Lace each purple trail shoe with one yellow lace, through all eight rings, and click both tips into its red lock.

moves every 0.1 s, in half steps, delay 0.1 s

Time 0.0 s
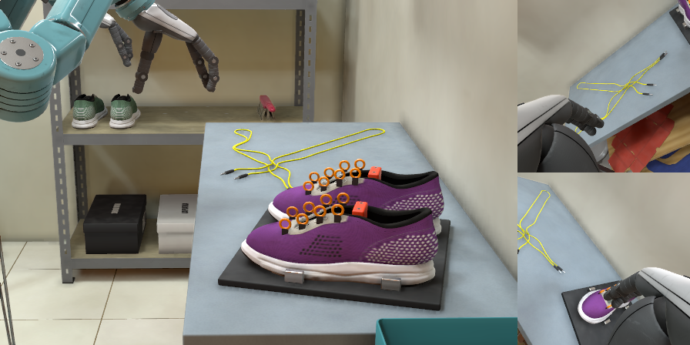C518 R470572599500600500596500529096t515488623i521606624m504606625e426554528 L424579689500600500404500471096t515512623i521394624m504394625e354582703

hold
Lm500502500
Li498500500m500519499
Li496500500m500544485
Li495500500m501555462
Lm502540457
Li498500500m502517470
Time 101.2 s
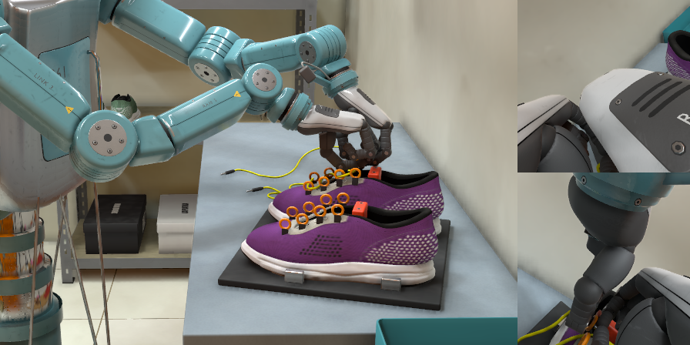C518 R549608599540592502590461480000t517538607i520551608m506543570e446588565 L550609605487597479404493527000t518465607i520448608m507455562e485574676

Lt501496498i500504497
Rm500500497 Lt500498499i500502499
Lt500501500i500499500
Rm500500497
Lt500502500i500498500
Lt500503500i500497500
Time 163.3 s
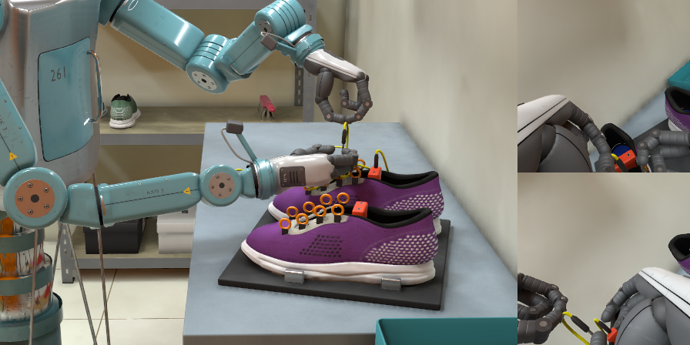C518 R540599596563491577577496436006t518532607i518562608m506543574e421607560 L542589600509594466405518525000t518460607i520448609m506455563e484579682

R509500510
R508500506
R505500503
R500500502500500502500
R500500500
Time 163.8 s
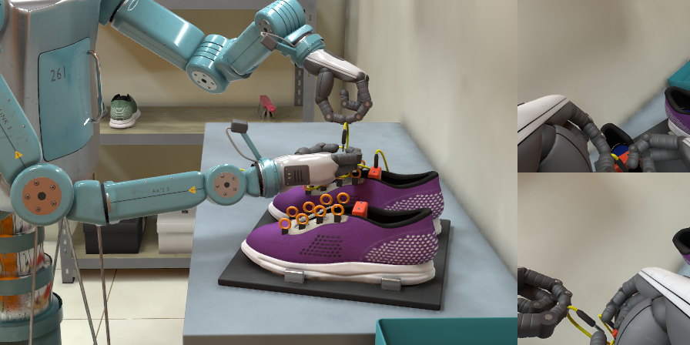C518 R542599598563491577577496436006t518532607i518562608m506543574e422607564 L542589600509594466405518525000t518460607i520448609m506455563e484579682

R500500500500500500500
hold
R500500500
Rt500505500i500495500
R500500500
Ri501494500
Ri501494500
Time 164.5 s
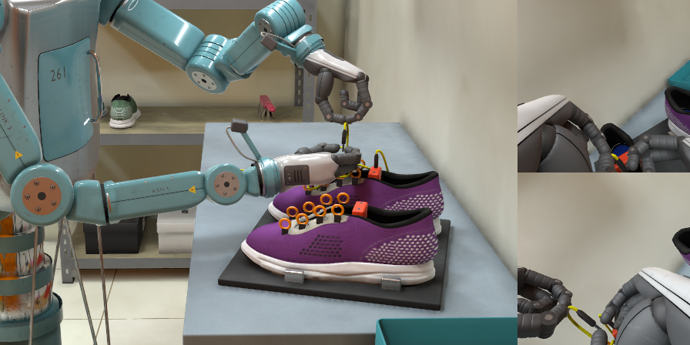C518 R542599598563491577577496436001t518535607i518559608m506543574e422607564 L542589600509594466405518525000t518460607i520448609m506455563e484579682

Rt500501499i501494499
Rt500501499
Rt500503500
Ri500499500
Rt500501500
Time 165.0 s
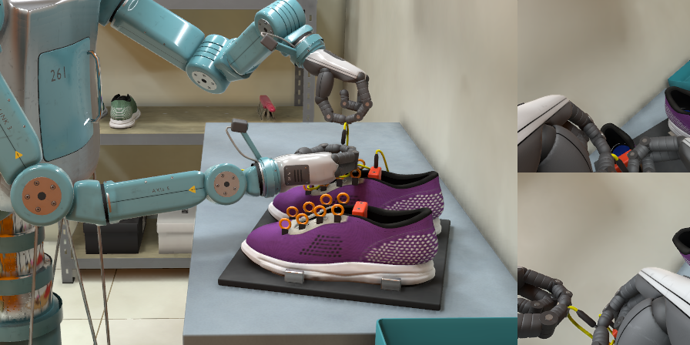C518 R542599598563491577577496436000t518538606i519552608m506543574e422607564 L542589600509594466405518525000t518460607i520448609m506455563e484579682

Rt501503498i501496498m500500499
Rt501507495i502492495m500500497
Rt501510494i502490493
Rm500500497
Rt501511494i499489493m500500497
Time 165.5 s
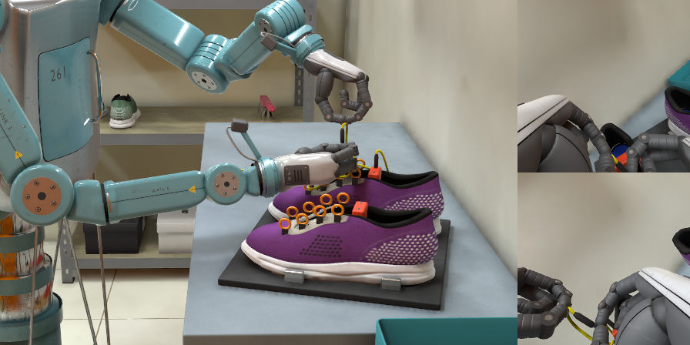C518 R542599598563491577577496436000t518538606i522552608m506543572e423607564 L542589600509594466405518525000t518460607i520449609m506455563e484579682

Ri502489493m500500497
Rm500500497
hold
Rm500500497 Lt501489493
Lt501493495i501506495m500500502
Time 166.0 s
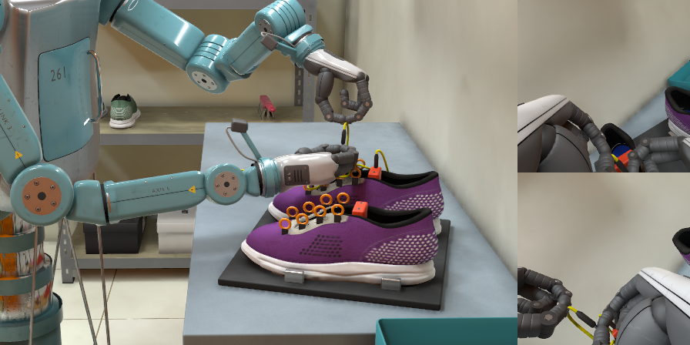C518 R542599598563491577577496436000t517539606i519551608m507544567e422607564 L542589600509594466405518525000t518460607i520449609m506455563e484579682

Rm500500497 Lt500501498i499496498m500500506
Lt500507499i498490499m500503509
R502500500 Lt500509500i498490500m500501508
Rm500501499 Lt500507501m500501504
Lm500500502
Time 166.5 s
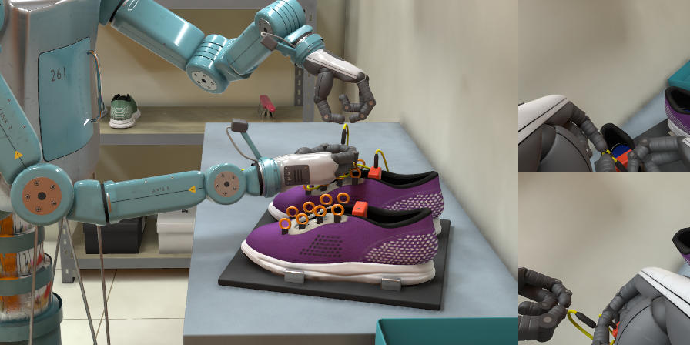C518 R542599598563491577577496436000t517539606i519551608m507544564e423607564 L542589600509594466405518525002t518466606i518440607m506457572e484579682

Lm500499502
hold
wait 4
R498500500498500500500 L500496500
R498500499496500501500 L500492502
R497498497486502501500 L500490502
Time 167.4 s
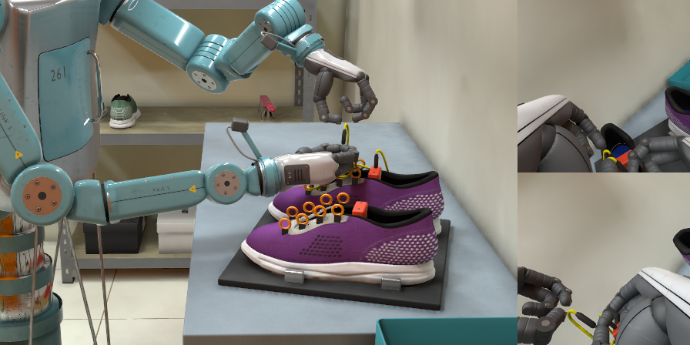C518 R542599598563492577577496436000t517539606i519551608m507545563e423607563 L542589600509594466405518525007t518469607i518437608m506456575e484579682

R496496493474502502500 L498492500500500502500
R494494491466502504500 L495498497502500501500
R493494489464502505500 L495504495504500501500
R492496492464502505500e504484450 L495508495506500499500
R492496492462502505500e508478449 L493508496506500499500
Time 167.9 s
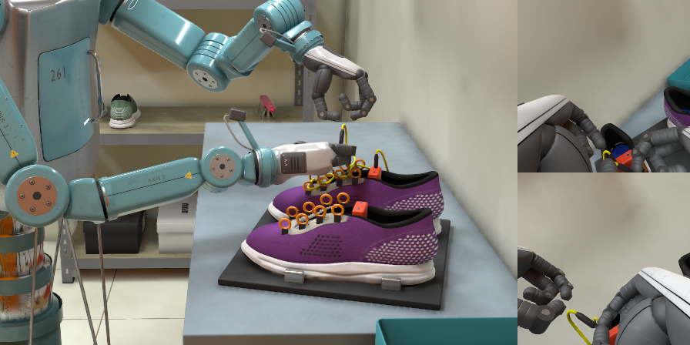C518 R540598596565513575576482437000t517539606i519551608m507545563e422606557 L542588599508594468405517525007t518469607i518437608m506456575e484578681

R494494491462502505500e509476452 L492508494
R494496491462500505500e510476458 L492508494504500501500
R494496493462500505500e513476460 L492508494506500500500
R494496491463502507500 L494508493506500500500
R492496492465502507500 L494508493506500499500
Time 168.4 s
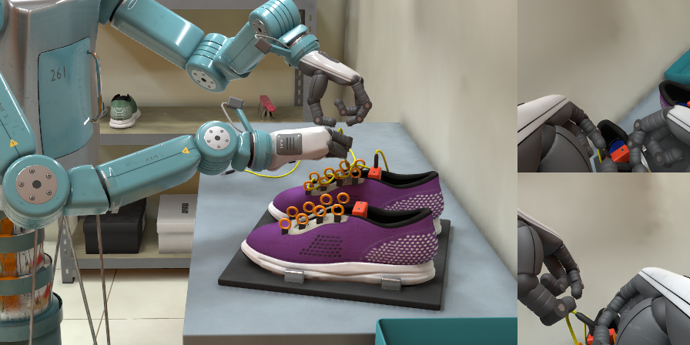C518 R539598594565541565576466445000t517539606i519551608m507545563e424600545 L540590598508596473405516526007t518469607i518437608m506456575e484578679

R492496494464502505500 L492508494506500499500
R492496494462502505500 L492508494
R494496493462502505500 L493508496504498501500
R494498493462502505500 L493510496506498500500
R495498495464500505500e520472483 L492508494506500500500
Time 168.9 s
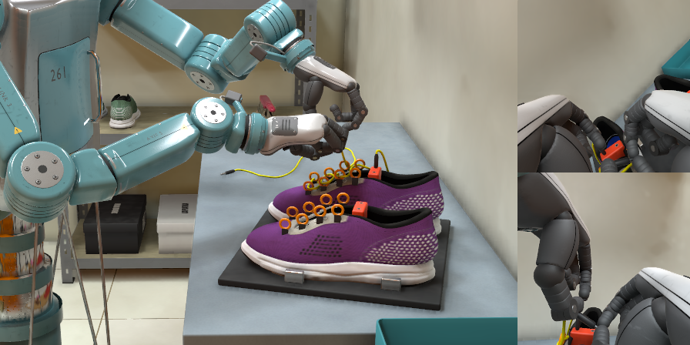C518 R537598591563563546577453457000t517539606i519551608m507545563e428594539 L538592597509597477405515526007t518469607i518437608m506456575e483578677

R495496495462500505500 L492508494504500499500
R494498493462502505500 L492508494504500499500
R493498496464502505500 L494512493504500501500
R493498498468502506500 L497512495
R497498497478502503500 L497516495502500500500
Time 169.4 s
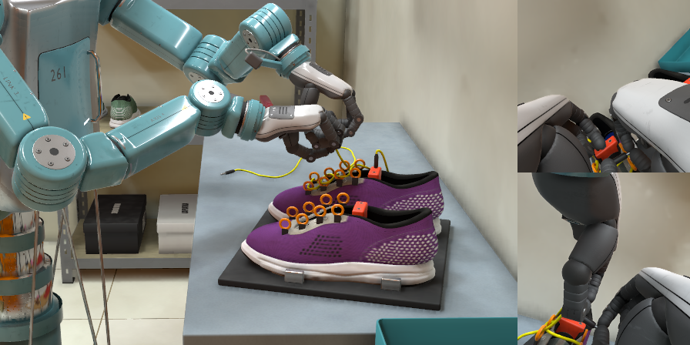C518 R535598589561577521579445473000t517539606i519551608m507545563e432588536 L536595595509598481405514527007t518469607i518437608m506456575e483578675

R500500498488500503500 L497518495
R500500500 L499516494
R500500500498500500500 L499510496
L500506498
L500502498
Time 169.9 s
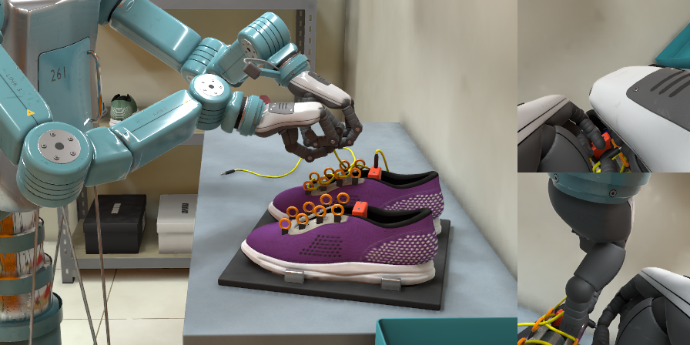C518 R535598588559579515580444477000t517539606i519551608m507545563e434587536 L536598594509598482405514527007t518469607i518437608m506456575e482579674

hold
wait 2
Lt500495500i501505500
hold
Li501505500
Rt502510495i503489492 Li500505500
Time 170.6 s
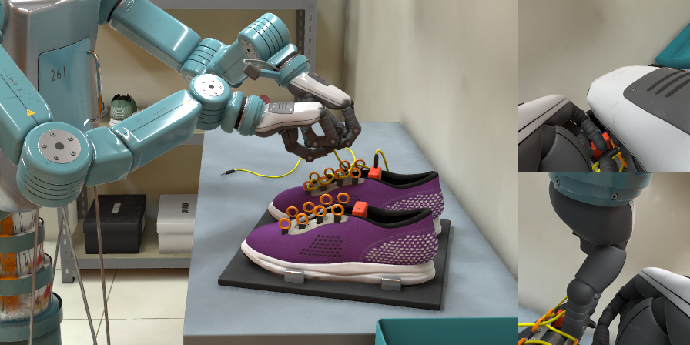C518 R535598588559579515580444477000t517539606i519551608m507545563e434587536 L536599594509598482405514527001t518465607i519442608m506456575e482580674

Lt500499500i500505500
Lt500504500i500505500
Lt500501499i500501499
Lt500498498i500502498m500500498
Lm500500497
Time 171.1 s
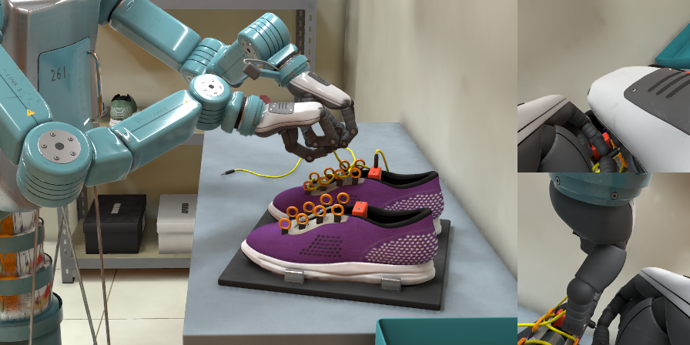C518 R535598588559579515580444477000t517538606i519551608m507545563e434587536 L536598594509598482405514527000t518466606i519447608m506456575e482580674

Lt500496499i500504498m500500497
Lt500496499i501504498m500500497
Lt500495498i501505497m500500497
Li501506497m500500497
Rt501508496i502491494 Lt500494497m500500497
Rt501503499i501497498 Lt501493497i502507497m500500497
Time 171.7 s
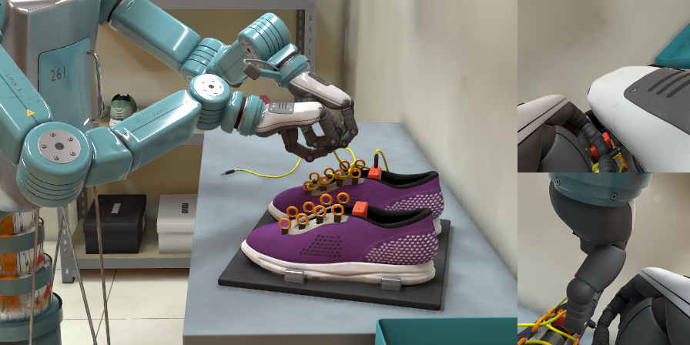C518 R535598588559579515580444477000t517538606i519551608m507545563e434587536 L536599594509598482405514527000t518464606i519447608m507456569e482580674

Rt500499500i500501500 Lt501492496i502508496m500500497
Rt500498500 Lt501492496i501508495
Rt500498500i499503500 Lt501492496i500510494
Rt500497500i499503500
Rt500494501i499508500m500499503 Lt501491495i502510493m500499499
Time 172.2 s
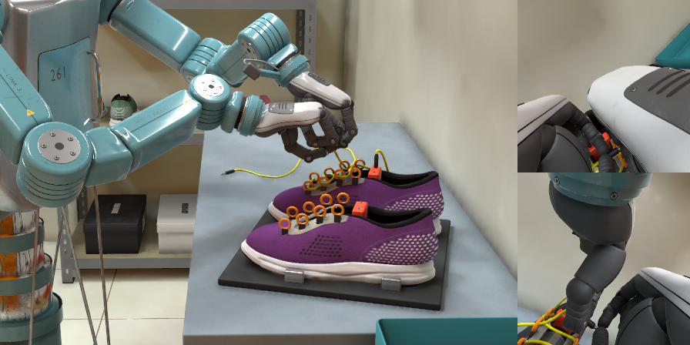C518 R535598588559579515580444477000t518536607i519553608m507545563e434587536 L536599594509598482405514527000t518463606i519447609m507456565e482580674

Rt500493501i499509500m500497504
Rt500496500m500498507 Lt501489494i502511492m500499498
Rt500499499m500500506
Rm500501506
hold
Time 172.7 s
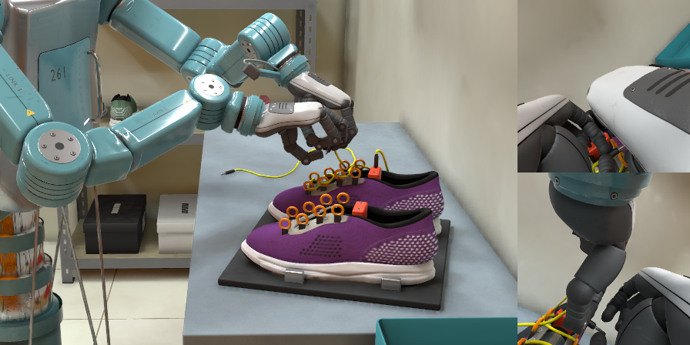C518 R535598588559579515580444477007t517530607i518563608m507543571e434587536 L536599594509598482405514527000t518463606i520447609m507455563e482580674

R500500498
R499498494m500501501
R497496488
R498496484501500498500 L502500501501500498500
R502496483504500493500 L507500502504498493500
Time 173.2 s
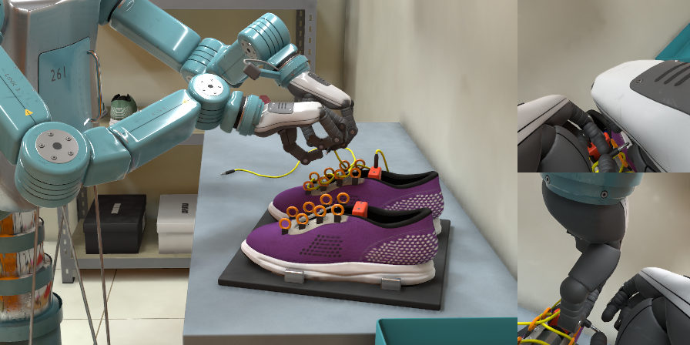C518 R534598587560579515580444477007t517531606i518563608m507544574e434586535 L536599594509598482405514527000t518463606i520447609m507455563e482580674

R511500487510500481500e480514495 L513500503510498483500e505492503
R518502491516500473500 L518500506514496474500
R523504494519498468500 L521500509517496469500
R526504496518498467500 L523500509519494468500
R525504494518498465500 L525502508519494468500
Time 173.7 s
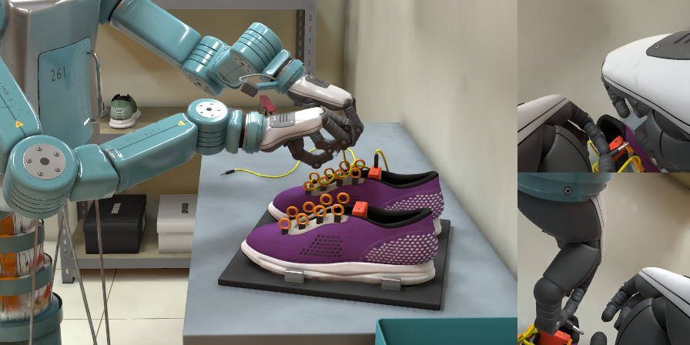C518 R539597584574563524567432470007t517531606i518563608m507544574e429591536 L540598596529595493408530526000t518463606i520447609m507455563e482579674

R525504494518498467500 L522504507519494468500
R522506497516500471500e481546573 L520504505517496469500
R518510498513500476500e490534566 L520504505516496473500
R511516501507500486500e497518544 L514510505510498483500t502490494
R505522505e501508520 L507516502506498490500
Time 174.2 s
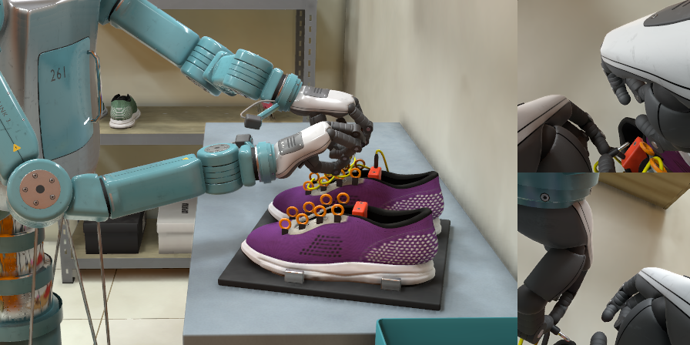C518 R545598583586539532550422461007t517531606i518563608m507544574e424603551 L547599598552585509417548528000t518463606i520447609m507455563e482578672

R501522506e502502510 L500518502
R501524506e502502508 L500518500500500500500
R501520506 L500514500
R501516504 L500512500
R500508502 L500506500
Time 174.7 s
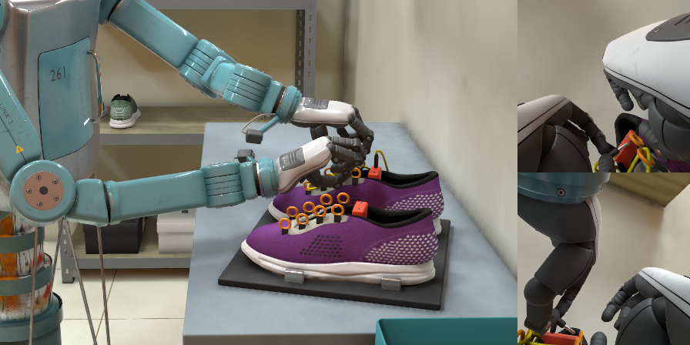C518 R546604585587538532549422461007t517531606i518563608m507544574e424604555 L547603598554583510418550529000t518463606i520447609m507455563e481580672

hold
hold
hold
R500500502498500500500 L500502498495502503500
R500500502495502503500e501498498 L501504496489504507500
R501500504490504509500e503496495 L502508493484506510500
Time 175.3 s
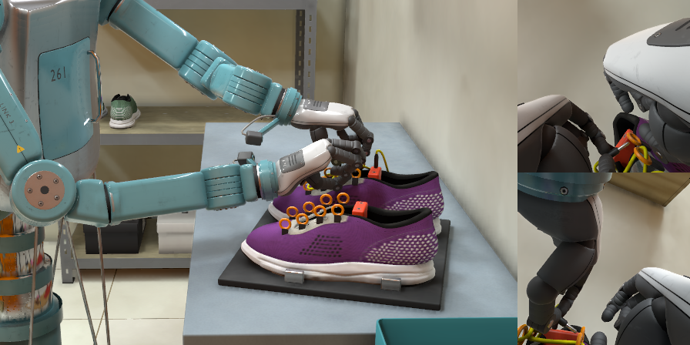C518 R546605585587539531549422461007t517531606i518563608m507544574e425604555 L547604598553584507418549528000t518463606i520447609m507455563e481581673

R501502506484506512500 L501510489481506513500
R500504508481508515500 L501510487479508515500
R502506508479510515500 L501508487479510515500
R501506506482510517500 L501506487481510515500
R501506504483510516500 L501506487483510515500
